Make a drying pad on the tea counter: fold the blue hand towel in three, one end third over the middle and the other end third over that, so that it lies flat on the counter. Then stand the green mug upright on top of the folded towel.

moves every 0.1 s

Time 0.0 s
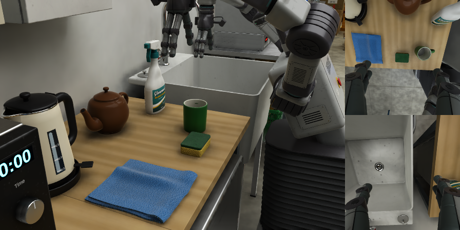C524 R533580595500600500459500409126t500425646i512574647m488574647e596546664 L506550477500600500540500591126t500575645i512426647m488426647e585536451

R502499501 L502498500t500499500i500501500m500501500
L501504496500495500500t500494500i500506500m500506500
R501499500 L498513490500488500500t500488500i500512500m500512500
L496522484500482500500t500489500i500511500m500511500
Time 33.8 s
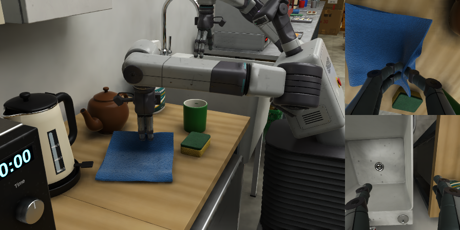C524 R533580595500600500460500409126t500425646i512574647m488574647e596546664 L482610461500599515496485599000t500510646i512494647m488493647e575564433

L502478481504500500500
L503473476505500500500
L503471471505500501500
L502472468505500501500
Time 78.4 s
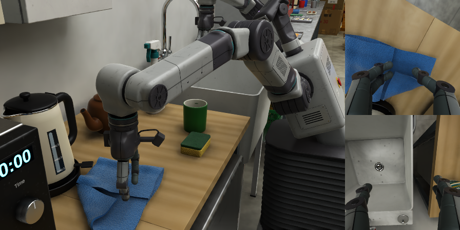C524 R533580595500600500459500409126t500425646i512574647m488574647e596546664 L477612402500600500498500400040t500529645i512472647m488472647e552543462

L505499500
L503499501500499500500
hold
hold
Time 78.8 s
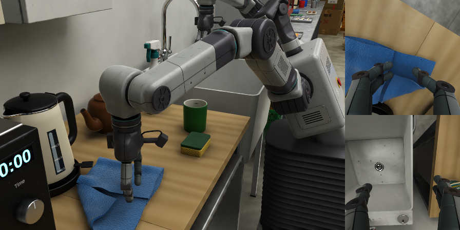C524 R533580595500600500460500409126t500425646i512574647m488574647e596546664 L478613402500600501499501400040t500529645i512472647m488472647e553542462

L503499509500503500500t500506500i500495500m500495500e502499500
L505500518500505500500t500511500i500489500m500489500e509493500
L507500526500507500500t500513500i500487500m500486500e516489499
R502498501 L508500532500509500500i500490500e519489497
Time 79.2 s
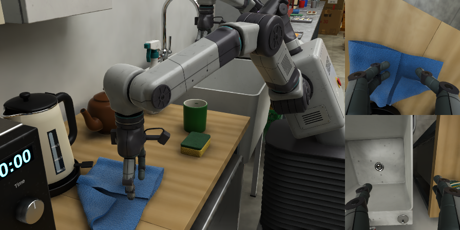C524 R533580595500600500460500409126t500425646i512574647m488574647e596546664 L480614409500600500493501400058t500538645i512463647m488463647e558538462

L508502535500510500500t500505500e520491495
L508503535501510500500e519495493
L508504530501508500500e515498492
L507507526500507500500e512501491
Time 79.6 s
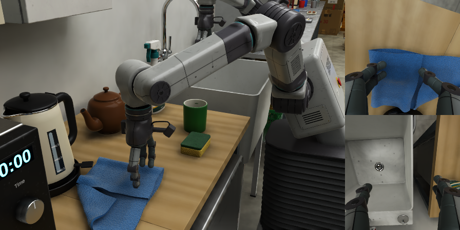C524 R533580595500600500460500409126t500425646i512574647m488574647e596546664 L482615422500600501480501402068t500543645i512458647m488458647e568535460

L504509516500504500500e506506489
L502511506e500511487
L501510501e498511488
L502508501e498509490
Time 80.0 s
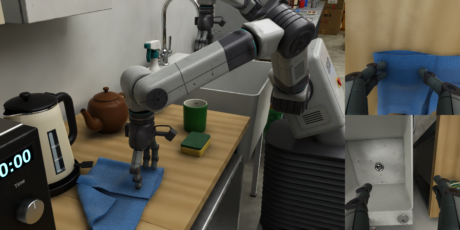C524 R533580595500600500460500409126t500425646i512574647m488574647e596546664 L483621427500600501475501403068t500543645i512458647m488458647e572537454

L507503506500498500500e503506492
L511500511500495500500e508503493
L514499514500493500500e511501494
L515499515500493500500e512501494
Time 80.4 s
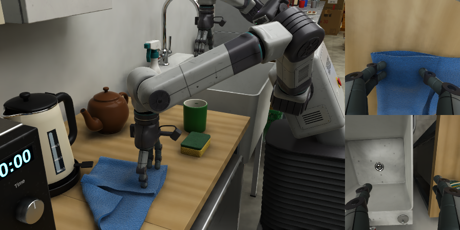C524 R533580595500600500460500409126t500425646i512574647m488574647e596546664 L487622431500600501481501402068t500543645i512458646m488458646e577538451

L515499516500492500500i500499500e511502495
L513499517501491500500e510502495
L513499519501489500500e509502495
L512499518500489500500m500499500e507502495
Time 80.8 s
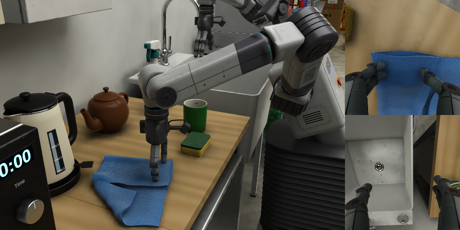C524 R533580595500600500460500409126t500425646i512574647m488574647e596546664 L492622438499600501495501400068t500544645i512458646m488458646e584538449

L510500516500490499500e504502496
L508498513500492499500i500498500e501502497
L505491508t500500501m500498501e501505495
L502483503t500497500i500502500m500502500e501509492
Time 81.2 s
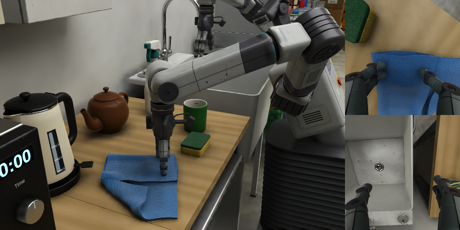C524 R533580595500600500460500409126t500425646i512574647m488574647e596546664 L495621443500600501506501400069t500544645i512457646m488458647e587539447

L497479498500504500500t500491500i500509500m500509500e497512489
L493479494500508500500t500488500i500512500m500512500e492514488
L489486490500512500500t500488500i500512500m500512500e486514490
L486495488500515500500t500488500i500512500m500512500
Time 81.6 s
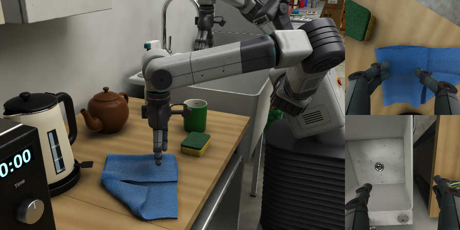C524 R533580595500600500460500409126t500425646i512574647m488574647e596546664 L492614441500600501495501400048t500532646i512468647m488468647e586544443

L485498489500517500500t500488500i500512500m500512500
L485498488499517500500t500487500i500512500m500512500
L485497488499517501500t500498500i500501500m500501500
L486498488500517501500t500486495i500510497m500511497
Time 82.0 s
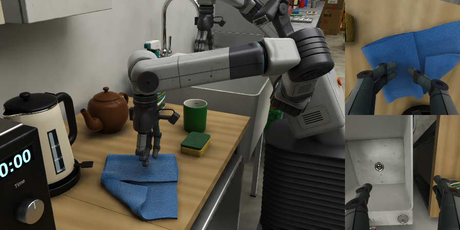C524 R533580595500600500460500409126t500425646i512574647m488574647e596546664 L484614435500600501470501405023t500519646i512480647m488480647e579549441

L485498488500517501500t500497500i500502500m500503500
L485499488499516500500i500504500m500504500
L485498488499516500500t500503502i500500501m500499501
L486498489499516501500t500489496i500508498m500509497
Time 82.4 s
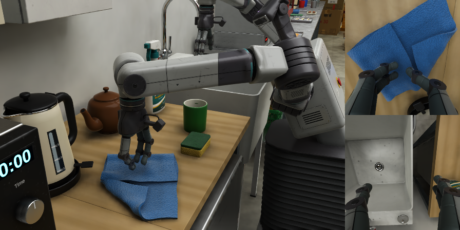C524 R533580595500600500460500409126t500425646i512574647m488574647e596546664 L478614430501600500450501413015t500516645i512483646m488484646e572553440

L488498489500515501500t500499500i500501500m500502500
L490498491500512501500t500496498i500503499m500503499
L494497495499507500500t500506502i500498501m500497501
Li500499501m500498501
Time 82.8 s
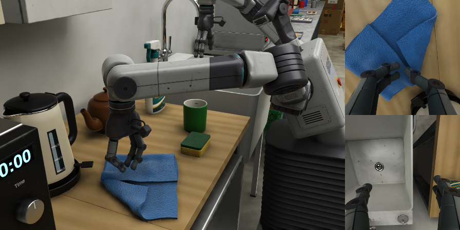C524 R533580594500600500460500409126t500425646i512574647m488574647e596546664 L472614426500600500433500426008t500512644i512487645m488488645e566556440

L502498501
L502498501500500501500
L502498501
hold
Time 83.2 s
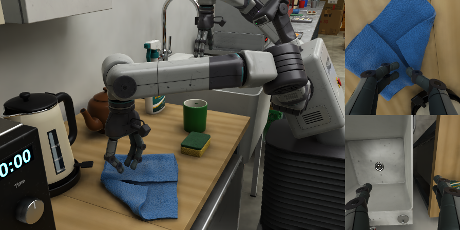C524 R533580595500600500460500409126t500425646i512574647m488574647e596546664 L472613426500600500433500426013t500516645i512485646m488486646e567556440

L502498500500501500500t500503500i500497500m500497500
L505499496500508500500t500508500i500492500m500491500
L509500493500515500500t500508500i500492500
L511500491500519500500
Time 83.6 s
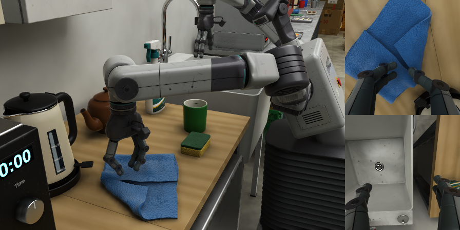C524 R533580595500600500460500409126t500425646i512574647m488574647e596546664 L474614424500600500424500434026t500522645i512480646m488479646e568557439

L510499491500519500500
L510500490500520500500
L510500491500519501500
L510500491500519501500
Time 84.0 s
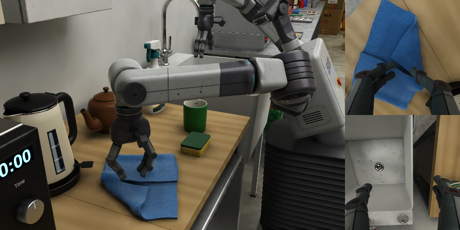C524 R533580595500600500460500409126t500425646i512574647m488574647e596546664 L477615420499600500409500459030t500524645i512477646m488477647e572559436

L511500491500519500500
L511500491500519500500
L510500491499519500500
L510501491499519500500
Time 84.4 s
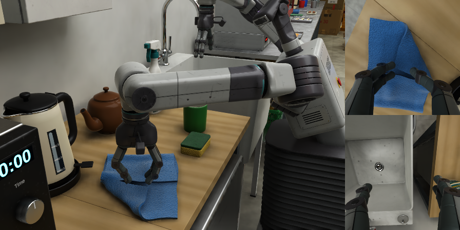C524 R533580595500600500460500409126t500425646i512574647m488574647e596546664 L481616416499600500401499487030t500524645i512477646m488477647e575561434

L510503491500518500500
L507508494500512500500
L504512498500505500500
L502512500
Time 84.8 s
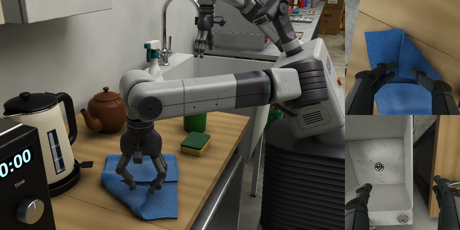C524 R533580595500600500460500409126t500425646i512574647m488574647e596546664 L484620413499600500400499505030t500524645i512477646m488477647e577563432

L501509500t500497500i500502500m500503500
L500504501t500495500i500505500m500505500
L499500501t500495500
L499500501t500495500i500505500m500505500
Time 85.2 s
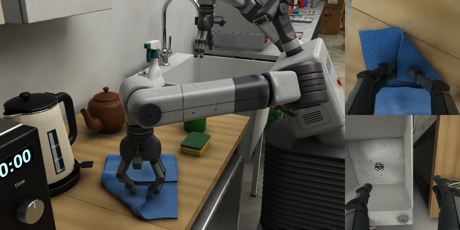C524 R533580595500600500460500409126t500425646i512574647m488574647e596546664 L483622413499600500400499505023t500521645i512481646m488481647e577564432

L499500500t500495500i500505500m500505500
L498499500500501498500t500495500i500505500m500505500
L498499501500501496500t500495500i500505500m500505500
L497499501499500494500t500495500i500506500m500505500
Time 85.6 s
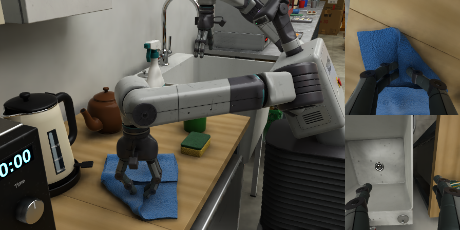C524 R533580595500600500460500409126t500425646i512574647m488574647e596546664 L482622413501600500400501506015t500517646i512483647m488485647e574564433

L497499501499500493500t500494500i500507499m500505500
L498499501499500493500t500494500i500508499m500506500
L499500501500500494500t500494500i500503499m500506500
L500500501500500496500t500493500m500506500
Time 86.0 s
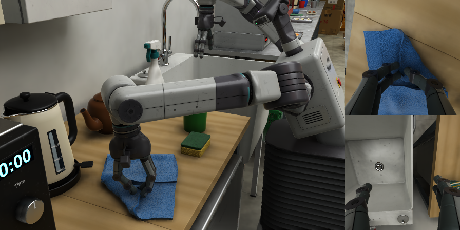C524 R533580595500600500460500409126t500425646i512574647m488574647e596546664 L480622413512599499401512506006t500512646i512486648m488491647e566565435

Lt500493499m500506500
Lt500499499m500507499
L501499500500499500500t500496498i500506498m500503498
L499495499501495500500t500492496i500509497m500506497
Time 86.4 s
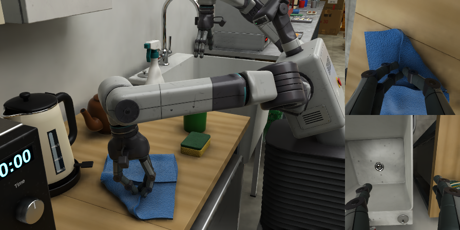C524 R533580595500600500460500409126t500425646i512574647m488574647e596546664 L480622413513599499401513505000t500508646i512485648m488496647e565565436

L498491499502491500500t500488495i500511496m500508496
L498488498502489501500t500489495i500509496
L497486497502488501500i500506498
L497486497502488500500
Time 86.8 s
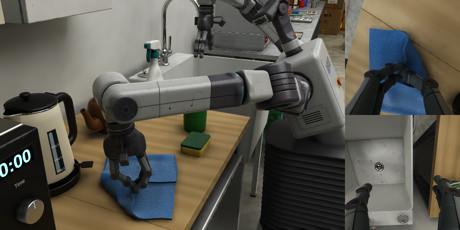C524 R533580595500600500460500409126t500425646i512574647m488574647e596546664 L478618412512599504401513490000t500502644i512494644m488497646e562566437

L498488498502489500500
L500492499501493501500
L502495500
L502497501500500500500
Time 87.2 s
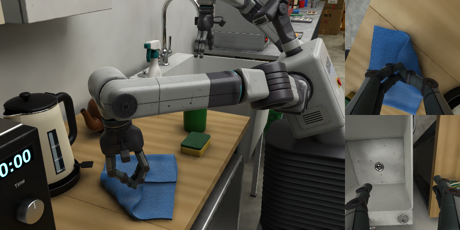C524 R533580595500600500460500409126t500425646i512574647m488574647e596546664 L477615411512599507403513480000t500502644i512494645m488497646e560566438

hold
Lt500495498i500501500m500505498
Lt500500501i500498501m500501499
Lt500501500
L503498501m500501499
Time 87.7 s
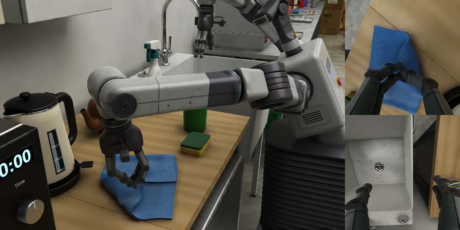C524 R533580595500600500460500409126t500425646i512574647m488574647e596546664 L477615411512599508403513480000t500503645i512492646m488496646e559566439

L503499502
hold
hold
hold
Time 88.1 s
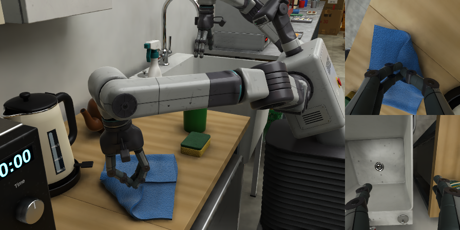C524 R533580595500600500460500409126t500425646i512574647m488574647e596546664 L477615411512599507403513480000t500504644i512492646m488496646e560566439

L505498503499493501500t500501500i500498500m500499500
L507499505498487502500t500509501i500493501m500491501
L507499507497484502500t500518501i500487501m500483501
L507499507497484502500t500519501i500486501m500481501
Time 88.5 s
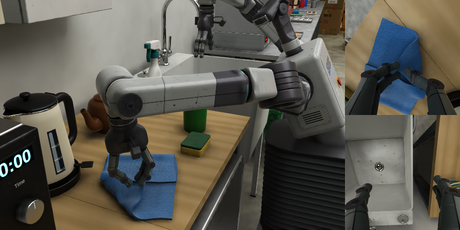C524 R533580595500600500460500409126t500425646i512574647m488574647e596546664 L479615413508599506408510462014t500516645i512484647m488485647e564565437

L507500506497484502500m500487500e510500495
L507500505497485502500i500495500
L506503505498488502500m500498499
L505506504498491501500
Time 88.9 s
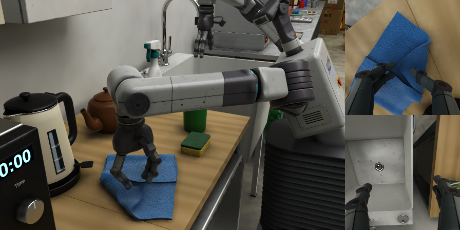C524 R533580595500600500460500409126t500425646i512574647m488574647e596546664 L481617415504600504418506443031t500525645i512477647m488476647e570563434

L503509503
L502510502500499500500
L501509501
L501507500t500497500i500503500m500502500
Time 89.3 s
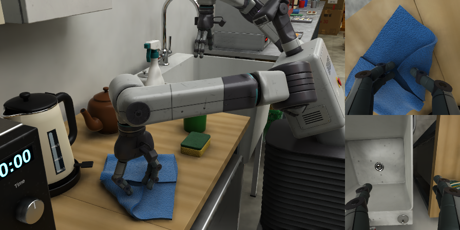C524 R533580595500600500460500409126t500425646i512574647m488574647e596546664 L481622415504600503419506442031t500525645i512477647m488476646e571564434

L501503500t500495500i500505500m500504500
L500501499i500505500
L499500499t500495500i500505500m500504500
L499500499t500495500i500505500m500504500
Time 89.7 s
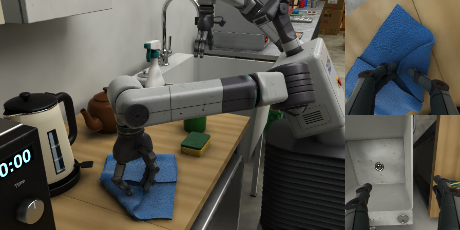C524 R533580595500600500460500409126t500425646i512574647m488574647e596546664 L480622415504600503419505441021t500519645i512482647m488481646e571565434

L500500499500500500500t500496500i500505500m500504500
L500500499t500496500i500505500m500504500
L499500499500500499500t500496500i500505500m500504500
L499500498501500498500t500496501i500505500m500504501
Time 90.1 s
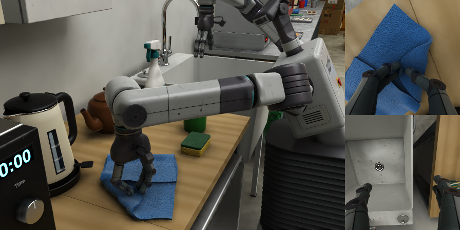C524 R533580595500600500460500409126t500425646i512574647m488574647e596546664 L479622414504600503419505441012t500515645i512487647m488485646e569565434

L499499498502500497500t500496501i500506500m500504501
L500499499503500497500t500496501i500506500m500505500
L501500500t500495500i500506499m500507499
Lt500495500i500507499m500507499
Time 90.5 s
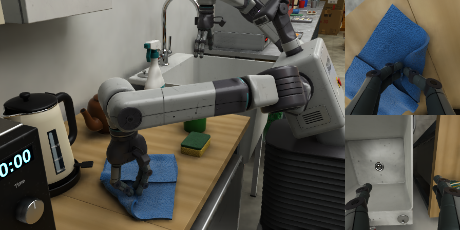C524 R533580595500600500460500409126t500425646i512574647m488574647e596546664 L478622413507600506420510441002t500510646i512492647m488490647e565567435

L502500501500501499500t500498499i500507499m500506499
L502499500t500499499m500506499
L501494500i500503498m500507499
L500488499
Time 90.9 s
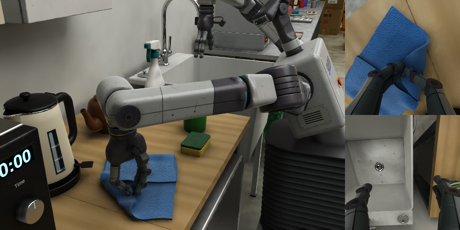C524 R533580595500600500460500409126t500425646i512574647m488574647e596546664 L478621413509599506419511442002t500512646i512494648m488493647e564567435

L500483499m500507499
L500482500t500495498i500506498m500504498
L501487500t500490496i500509497m500506497
Lt500486494i500512495m500509495
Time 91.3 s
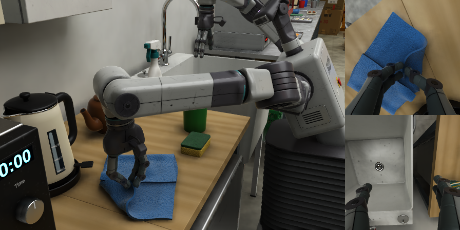C524 R533580595500600500460500409126t500425646i512574647m488574647e596546664 L477615413508599506419510442000t500512646i512494647m488494648e563565437

hold
hold
hold
L496494497498498502500
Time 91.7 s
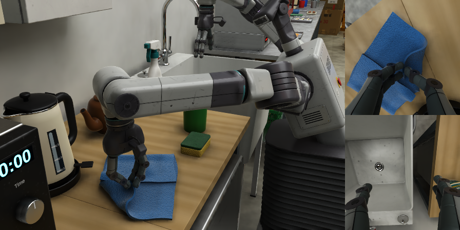C524 R533580595500600500460500409126t500425646i512574647m488574647e596546664 L477615412508599506419510442000t500511646i512494647m488494647e562565437

L490490493497496504500
L485488490496496505500
L482489487496496506500
L481494486496497506500
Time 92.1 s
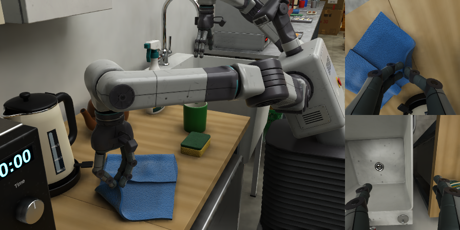C524 R533580595500600500460500409126t500425646i512574647m488574647e596546664 L469611407501600501423501437000t500511646i512494647m488494647e557565440

L482500486495498506500
L483505487495499506500
L484508487496500506500
L488511490497500504500
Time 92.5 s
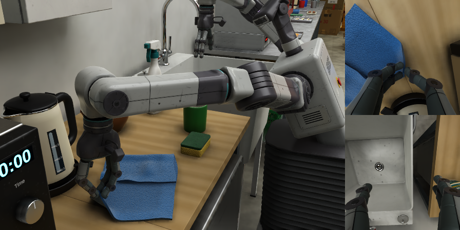C524 R533580595500600500460500409126t500425646i512574647m488574647e596546664 L460615400493600494424491436000t500511646i512495647m488495647e551568443

L492514493498500503500
L495513495498500503500
L497509496t500487494
L498503498499500502500t500494496i500503497m500502497
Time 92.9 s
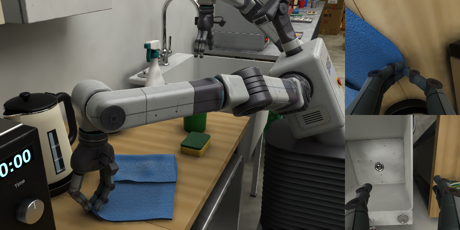C524 R533580595500600500460500409126t500425646i512574647m488574647e596546664 L457621398490599492424488436000t500511646i512495647m488494647e548571443

L499499499498500502500t500507498i500489499m500488499
L499496499498500503500t500516500i500479500m500479500
L499494498498500503500t500518500i500478500m500479500
L499493497498500503500t500512500i500486500m500487500
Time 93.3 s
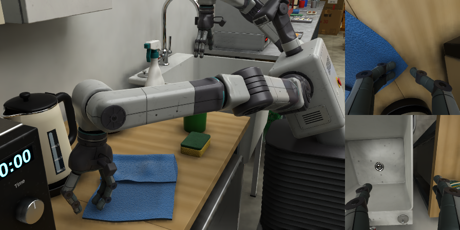C524 R533580595500600500460500409126t500425646i512574647m488574647e596546664 L455620396486599490425483436035t500527645i512475647m488475646e549571443

L499490497497500504500t500505500
L499486497497500504500
L500482498498499503500
L505481501500494502500
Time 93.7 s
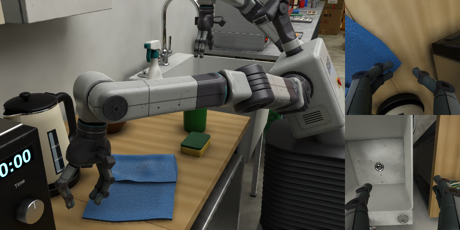C524 R533580595500600500460500409126t500425646i512574647m488574647e596546664 L454614395482597486427477436040t500529645i512472647m488472646e550569443

L510481502502487501500
L514483503504484501500
L515488504504484500500
L517494505504484498500
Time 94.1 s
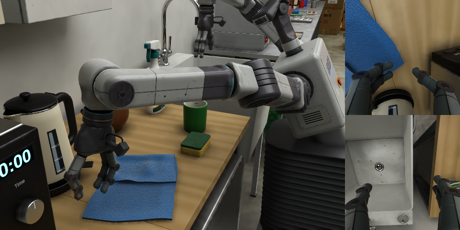C524 R533580595500600500460500409126t500425646i512574647m488574647e596546664 L459609396485598487444481420040t500529645i512472647m488472646e553566443

L519499506504484497500
L519502507505484497500
L519502507505484497500
L519503506505484496500
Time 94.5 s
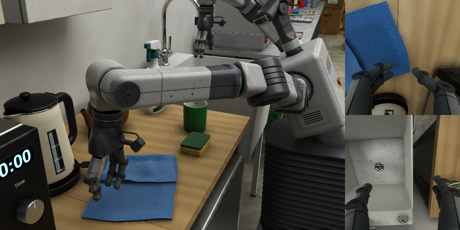C524 R533580595500600500460500409126t500425646i512574647m488574647e596546664 L466610398492599492464489407040t500529645i512472647m488472646e557564441

L520502506505484496500
L519502506504485497500
L519502506504485497500
L518502506505485497500
